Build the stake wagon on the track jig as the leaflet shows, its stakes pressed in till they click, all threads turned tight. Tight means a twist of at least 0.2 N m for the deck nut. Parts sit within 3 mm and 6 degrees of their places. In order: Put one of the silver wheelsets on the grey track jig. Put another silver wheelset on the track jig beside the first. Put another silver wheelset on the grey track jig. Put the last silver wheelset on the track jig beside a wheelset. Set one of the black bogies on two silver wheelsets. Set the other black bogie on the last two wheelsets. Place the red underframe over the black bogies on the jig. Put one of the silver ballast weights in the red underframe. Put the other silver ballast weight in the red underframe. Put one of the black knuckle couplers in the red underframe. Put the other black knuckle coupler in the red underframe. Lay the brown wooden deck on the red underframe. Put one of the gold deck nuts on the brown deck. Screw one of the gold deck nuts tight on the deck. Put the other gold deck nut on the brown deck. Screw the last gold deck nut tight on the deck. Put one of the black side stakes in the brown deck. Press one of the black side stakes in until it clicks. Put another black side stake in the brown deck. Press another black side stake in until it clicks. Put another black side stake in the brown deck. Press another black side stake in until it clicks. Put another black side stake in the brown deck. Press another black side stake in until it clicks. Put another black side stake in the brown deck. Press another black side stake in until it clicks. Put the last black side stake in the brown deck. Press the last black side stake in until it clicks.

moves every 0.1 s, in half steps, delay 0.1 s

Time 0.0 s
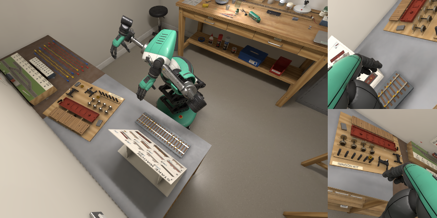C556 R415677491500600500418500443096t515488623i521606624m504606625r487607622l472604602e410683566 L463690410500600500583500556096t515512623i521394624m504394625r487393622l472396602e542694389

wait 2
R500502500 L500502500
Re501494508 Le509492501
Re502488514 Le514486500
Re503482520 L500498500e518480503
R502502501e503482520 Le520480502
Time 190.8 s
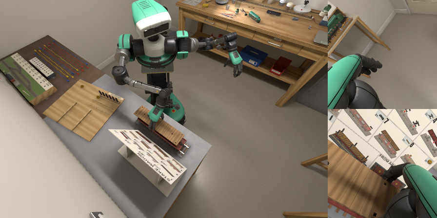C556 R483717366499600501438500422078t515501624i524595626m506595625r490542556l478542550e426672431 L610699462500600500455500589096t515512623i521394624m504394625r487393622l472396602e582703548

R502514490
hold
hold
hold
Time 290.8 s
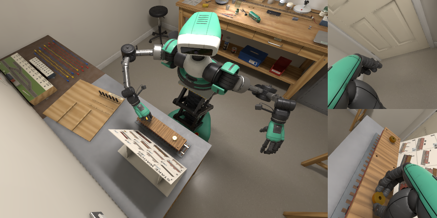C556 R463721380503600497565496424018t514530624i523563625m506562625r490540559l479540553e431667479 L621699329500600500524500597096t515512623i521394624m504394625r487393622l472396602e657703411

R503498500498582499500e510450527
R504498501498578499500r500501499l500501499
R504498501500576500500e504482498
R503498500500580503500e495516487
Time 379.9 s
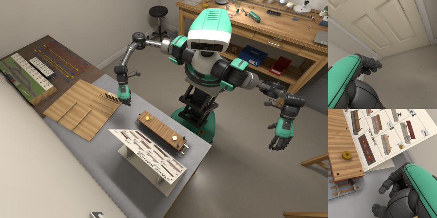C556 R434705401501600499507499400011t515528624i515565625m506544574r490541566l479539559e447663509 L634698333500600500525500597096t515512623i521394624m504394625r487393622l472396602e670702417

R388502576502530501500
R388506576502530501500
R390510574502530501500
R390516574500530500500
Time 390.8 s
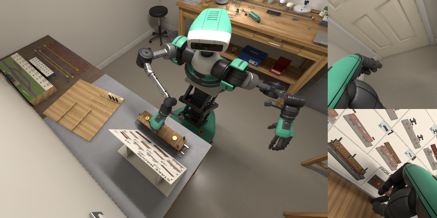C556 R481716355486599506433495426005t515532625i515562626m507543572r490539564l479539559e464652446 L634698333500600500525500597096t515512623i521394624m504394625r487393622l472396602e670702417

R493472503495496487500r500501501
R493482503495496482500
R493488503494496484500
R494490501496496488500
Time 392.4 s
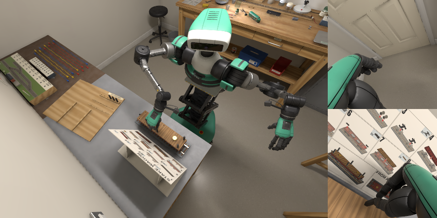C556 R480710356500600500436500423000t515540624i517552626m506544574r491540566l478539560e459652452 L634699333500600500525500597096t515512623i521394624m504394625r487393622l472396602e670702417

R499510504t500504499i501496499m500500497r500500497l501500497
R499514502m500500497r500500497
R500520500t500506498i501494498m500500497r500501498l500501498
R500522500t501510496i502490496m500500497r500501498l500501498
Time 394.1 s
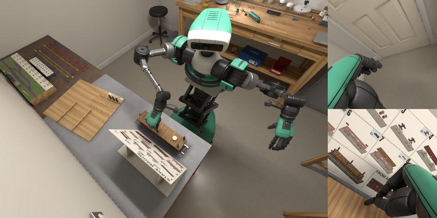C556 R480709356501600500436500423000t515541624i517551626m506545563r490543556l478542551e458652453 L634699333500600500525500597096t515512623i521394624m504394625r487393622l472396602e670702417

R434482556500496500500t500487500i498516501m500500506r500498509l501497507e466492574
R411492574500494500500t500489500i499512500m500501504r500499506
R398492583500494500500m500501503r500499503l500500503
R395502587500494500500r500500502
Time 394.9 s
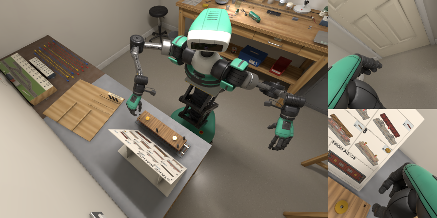C556 R447705383500600499442499419012t515528624i515566625m507544573r490540566l478539559e446656489 L634699333500600500525500597096t515512623i521394624m504394625r487393622l472396602e670702417

R394500589502494501500
R395500587502494501500
R396504589500494500500
R395504587500494500500
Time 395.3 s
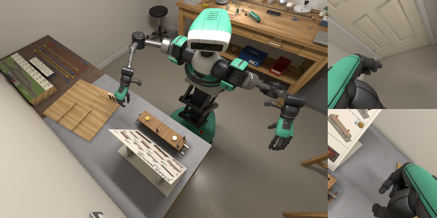C556 R425705401500600499445499416011t515528624i515565625m507543574r490540566l478539559e447661507 L634698333500600500525500597096t515512623i521394624m504394625r487393622l472396602e670702417

R394508589500494500500
R395516587502494501500
R398524587500494500500
R400536584500494500500
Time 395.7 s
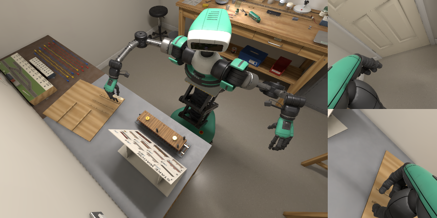C556 R404707418501600499449499414011t515528624i515565625m507543574r490540566l478539559e449666518 L634698333500600500525500597096t515512623i521394624m504394625r487393622l472396602e670702417

R405546580500494500500
R424554564e499504504
R446552545502496501500
R471540524
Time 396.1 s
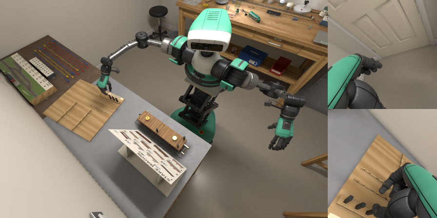C556 R387714432501600498452499412011t515528624i515565625m507543574r490540566l478539559e450669520 L634698333500600500525500597096t515512623i521394624m504394625r487393622l472396602e670702417

R489528512
R498512503
hold
R501500498
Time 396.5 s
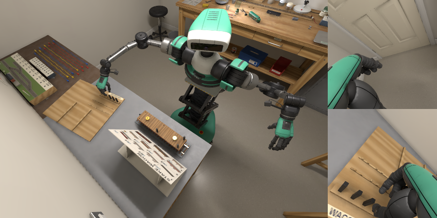C556 R382722437501600499453499412011t515528624i515565625m507543574r490540566l478539559e450670519 L634698333500600500525500597096t515512623i521394624m504394625r487393622l472396602e670702417

hold
hold
hold
R500506500
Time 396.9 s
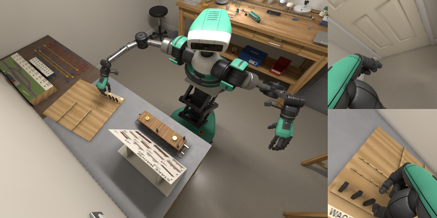C556 R382722436501600499453499412011t515528624i515565625m507543574r490540566l478539559e450670519 L634698333500600500525500597096t515512623i521394624m504394625r487393622l472396602e670702417

R500516500
R500530500500502500500
R500540500
R500542500
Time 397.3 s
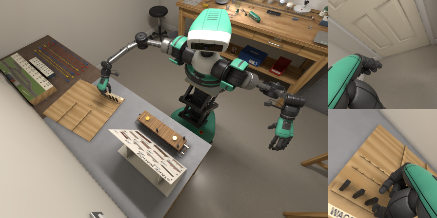C556 R382726436501600499452499412011t515528624i515565625m507543574r490540566l478539559e450670519 L634698333500600500525500597096t515512623i521394624m504394625r487393622l472396602e670702417

R500538500
R500526500
R500514500499500502500
hold
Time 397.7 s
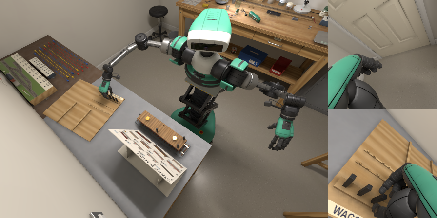C556 R382733436501600499452499412011t515528624i515565625m507543574r490540566l478539559e450672518 L633698333500600500525500597096t515512623i521394624m504394625r487393622l472396602e670702417

hold
R500500500
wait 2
Rt500504500i500496500
hold
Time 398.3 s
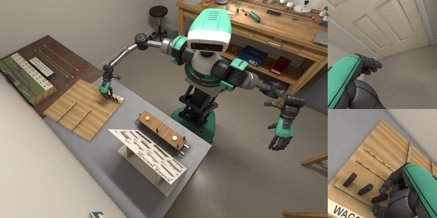C556 R382733436500600498452499412011t515528624i515565625m507543574r490540566l478539559e450672519 L634698333500600500525500597096t515512623i521394624m504394625r487393622l472396602e670702417

Ri501496500
Rt500503500i501496500
Ri501496500
Rt500503500i500496500
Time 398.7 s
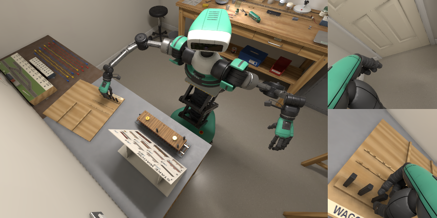C556 R382733436500600498452499412005t515532624i516561625m507543574r490540566l478539559e450672519 L634698333500600500525500597096t515512623i521394624m504394625r487393622l472396602e670702417

Rt500503500i500496500
Rt500503500i500495500
Rt500499500i500499500
Rt500503499i501496498r500500499
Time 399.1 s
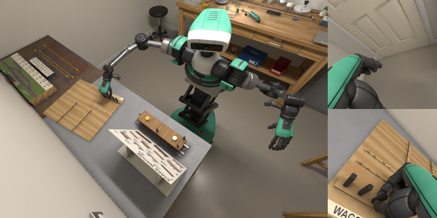C556 R382733436500600498452498412000t515535624i516556626m507543574r490540566l478539559e450672519 L634698333500600500525500597096t515512623i521394624m504394625r487393622l472396602e670702417

Rt501508497i502492496m500500497r500500497l501500498
Rt501512496i502490496
R500490500m500500497r500500497l501500497
R500474500t501510497m500500497r500500497
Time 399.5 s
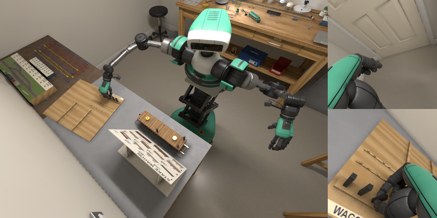C556 R382733436500600498452499412000t515536624i517555625m507543571r490540563l479539557e450672519 L634698333500600500525500597096t515512623i521394624m504394625r487393622l472396602e670702417

R500448500m500500497r500500497l500500498
R502424501m500500497r500500497l500500498
R505400496
R513388492m500500497r500501497l500501498
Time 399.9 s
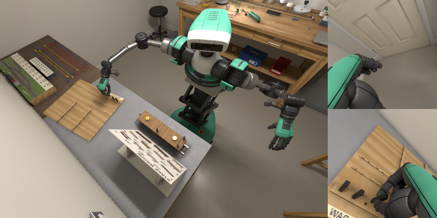C556 R382722436500600498452498412000t515536624i517555625m507544568r490540560l479539554e450671520 L633698333500600500525500597096t515512623i521394624m504394625r487393622l472396602e670702417

R538406473500502500500
R576448451501504498500m500500497l500501498
R604486431501506498500r499501499e503492510
R615500427500506500500e500492503
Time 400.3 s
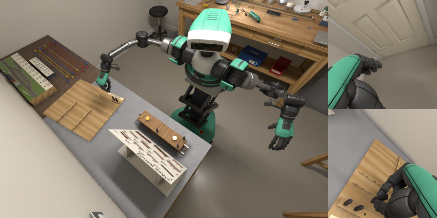C556 R392707430500600499451499413000t515536624i517555625m507544565r490541557l479541552e451668521 L634698333500600500525500597096t515512623i521394624m504394625r487393622l472396602e670702417

R615498427500506500500t502509497m500501499r500501499l500501499e496490495
R617500428e492492480
R615500427500504497500e488488472
R615500427500506497500m500501499r500501499e487482459
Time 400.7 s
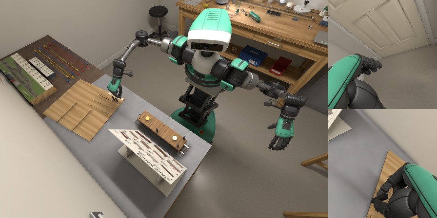C556 R415707416500600499448499415000t516536624i517555625m507545563r490542556l478542551e450666520 L634699333500600500525500597096t515512623i521394624m504394625r487393622l472396602e670702417

R615498427498506499500e485476448
R615498427500506500500e484472435
R615500427500506500500e486470426
R615500427501506498500e488468416
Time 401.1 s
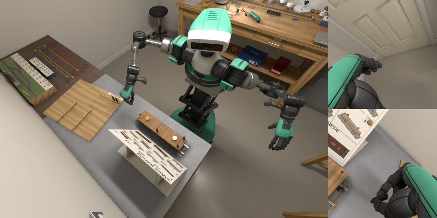C556 R438707401500600499444499417000t516536623i517555625m507545563r490542556l478542551e448662510 L634698333500600500525500597096t515512623i521394624m504394625r487393622l472396602e670702417

R615498427500506497500e494468403
R615498427e502466396
R615500429498504499500
R614498428500506500500
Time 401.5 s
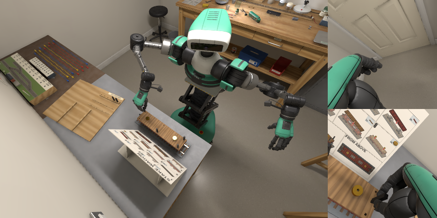C556 R461707387501600499441500419000t516536623i517555625m507545563r490542556l478542551e446656491 L633698333500600500525500597096t515512623i521394624m504394625r487393622l472396602e670702417

R615498427500506500500
R615500427500506500500e539476381
R599510440498504499500e542484398
R568526459e532496430
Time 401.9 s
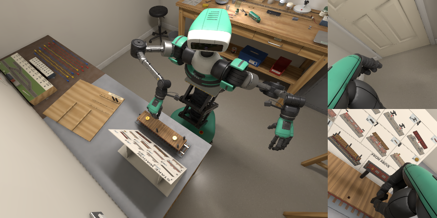C556 R481707374500600500438500422000t516536623i517555625m507545563r490542556l478542551e452651468 L634699333500600500525500597096t515512623i521394624m504394625r487393622l472396602e670702417

R534532480498502499500e515510462
R511530495
R500516500
hold
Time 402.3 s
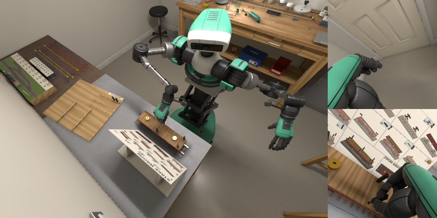C556 R491712369501600499436500423000t516536623i517555625m507545563r490542556l478542551e456651458 L634698333500600500525500597096t515512623i521394624m504394625r487393622l472396602e670702416

hold
hold
R498506499499504502500
R497512498498506503500
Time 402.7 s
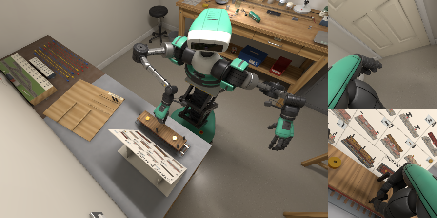C556 R491714369501600499436500423000t516536623i517555625m507545563r490542556l478542551e456652458 L634699333500600500525500597096t515512623i521394624m504394625r487393622l472396602e670702417

R497516498499506504500
R498512499
hold
hold
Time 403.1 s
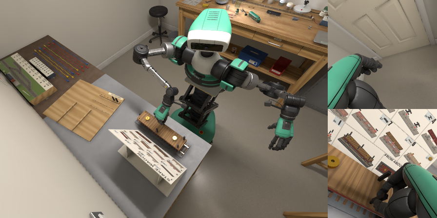C556 R490716368499600498434498425000t516536623i517555625m507545563r490542556l478542551e456653456 L634699333500600500525500597096t515512623i521394624m504394625r487393622l472396602e670702417

hold
R500500503497502500500
R500502503497504500500
R499506502
R499510502
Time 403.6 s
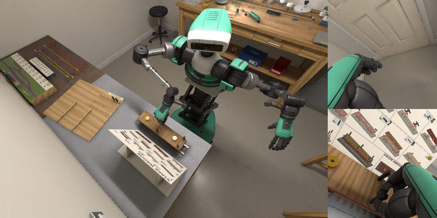C556 R490716369498600497433497426000t516536623i517555625m507545563r490542556l478542551e456653456 L634699333500600500525500597096t515512623i521394624m504394625r487393622l472396602e670702417

R499510502
R500508500
hold
hold
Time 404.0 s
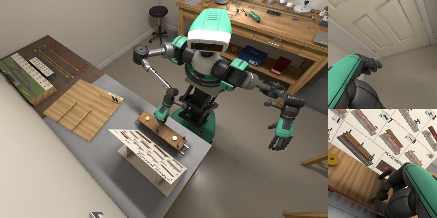C556 R490718369498600497433497426000t516536623i517555625m507545563r490542556l478542551e456654456 L634699333500600500525500597096t515512623i521394624m504394625r487393622l472396602e670702417

hold
Rt501505499i500495499
Rt501500500i500499500
Rt500499500i500501500
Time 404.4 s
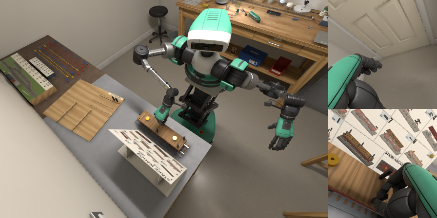C556 R490718369498600497433497426000t516536624i517556625m507545563r490542556l478542551e456654456 L634699333500600500525500597096t515512623i521394624m504394625r487393622l472396602e670702417

Rt500498500i500501500
Ri500501500
hold
hold
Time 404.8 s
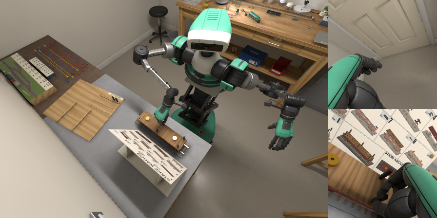C556 R490718369498600497433497426002t516534624i516557625m507545562r490542556l478542551e456654456 L634699333500600500525500597096t515512623i521394624m504394625r487393622l472396602e670702417

hold
R500494500
R500486500
R500472500
R499458502503496500500e499480509
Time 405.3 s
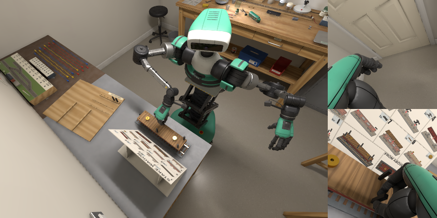C556 R490717369498600497433497426003t516534624i516557625m507545562r490542556l478542551e456654456 L634699333500600500525500597096t515512623i521394624m504394625r487393622l472396602e670702417

R499458502504494498500e501478513
R498470499504492498500
R498486499504494498500
hold
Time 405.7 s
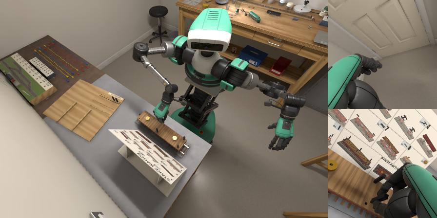C556 R490710369499600499436499423003t516534624i516557625m507545562r490542556l478542551e456650458 L634699333500600500525500597096t515512623i521394624m504394625r487393622l472396602e670702417

R500498500
hold
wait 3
R502502501
hold
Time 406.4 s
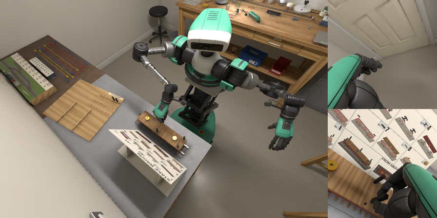C556 R490710369500600500436500423003t516534624i516557625m507545562r490542556l478542551e456650458 L634698333500600500525500597096t515512623i521394624m504394625r487393622l472396602e670702417

hold
hold
Rt499503501i500495500m499498512r500498510l501497509
hold
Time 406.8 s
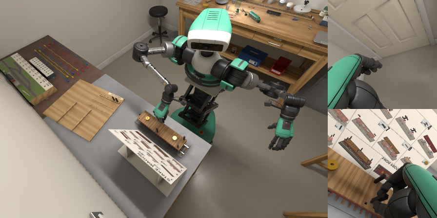C556 R490710369500600500436500423003t516534624i516557625m507545562r490542556l478542551e456650458 L634698333500600500525500597096t515512623i521394624m504394625r487393622l472396602e670702417

Rt499504500i500494499
Rt501504498i501496498l500500501
Rt501509497i501492497m500500498r500500498l500501498
Rt502512496i502489496m501500497r500500497l501500497
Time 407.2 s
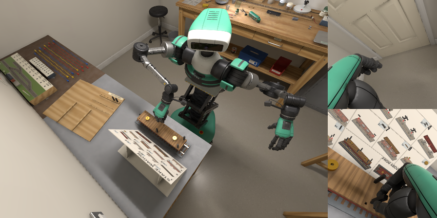C556 R490710369500600500436500423000t515534625i516555626m506543574r490540566l479539560e456650458 L634699333500600500525500597096t515512623i521394624m504394625r487393622l472396602e670702417

R500500500i502489496m501500497l501500497
R500504500499502502500t501512496i502488496m500500497r500500497
R500510500499504502500m500500497r500500497l500500497
R500516500498504503500m500500497
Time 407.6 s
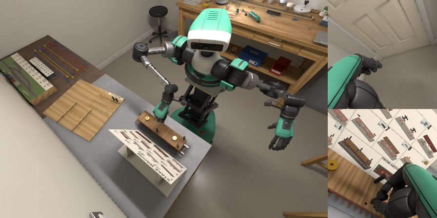C556 R490710369499600500436499424000t515536624i516555626m506543570r490540562l479539556e456650458 L634698333500600500525500597096t515512623i521394624m504394625r487393622l472396602e670702417

R500518500498504503500m500500497r500500497l500501498
R500516500498504503500
R500510500m500500497r500501497l500501498
R500504500499502502500
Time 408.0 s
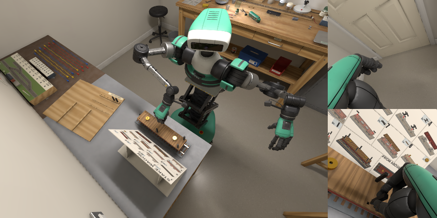C556 R490714369497600498433497425000t515536624i516555626m506544567r491540558l479540553e457651456 L634699333500600500525500597096t515512623i521394624m504394625r487393622l472396602e670702417

Rm500500497l500501498
Rt502512496m500501498r499501499
hold
R500500500
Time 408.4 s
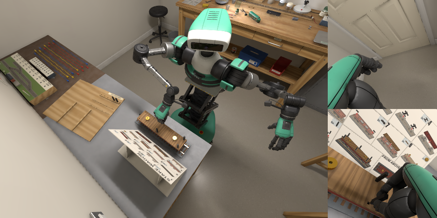C556 R490714369497600498433496426000t515536624i516555626m506544563r490542556l478541551e457652456 L634699333500600500525500597096t515512623i521394624m504394625r487393622l472396602e670702417

R503504500497502500500
R503508500493504503500r500501499l500501500
R502512501493504503500
R500510500
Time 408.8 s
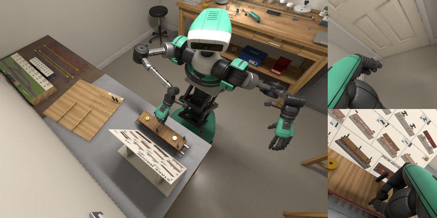C556 R490715368496600495432494427000t515536624i516555626m506545563r490542556l478542551e457652456 L634699333500600500525500597096t515512623i521394624m504394625r487393622l472396602e670702417

R500506500
R500502500
hold
hold
hold
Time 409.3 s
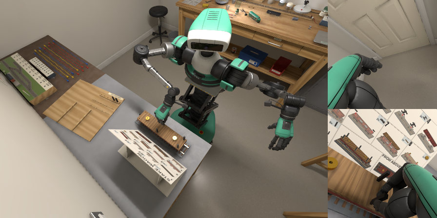C556 R490717368495600495432493427000t515536624i516555626m506545563r490543556l478542551e457653455 L634699333500600500525500597096t515512623i521394624m504394625r487393622l472396602e670702417

R499500502499502502500
R499500502496502502500
R500504503
R499508502
R500510500
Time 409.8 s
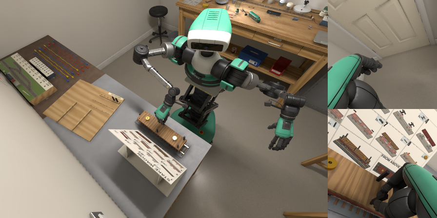C556 R490717369494600493431491428000t515536624i516555626m506545563r490543556l478542551e457653455 L634699333500600500525500597096t515512623i521394624m504394625r487393622l472396602e670702417

hold
hold
R500500500
hold
hold
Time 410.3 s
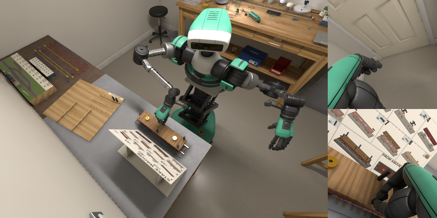C556 R490718368494600493431491428000t515536624i516555626m506545563r490543556l478542551e456654455 L634699333500600500525500597096t515512623i521394624m504394625r487393622l472396602e670702417

Rt501506499i501494498
Rt499500500i500499500
Rt500499500i500501500
Rt500499500i500502500
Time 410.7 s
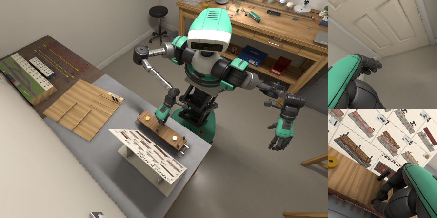C556 R490718368494600493431491428000t515535625i516555626m506545563r490543556l478542551e457654455 L634699333500600500525500597096t515512623i521394624m504394625r487393622l472396602e670702417

Rt501498500i500502500
Rt500498500i499503500
Rt500494499i499508499m500500502r500500503l501498502
Rt500496500m500499507r500499503l500499503
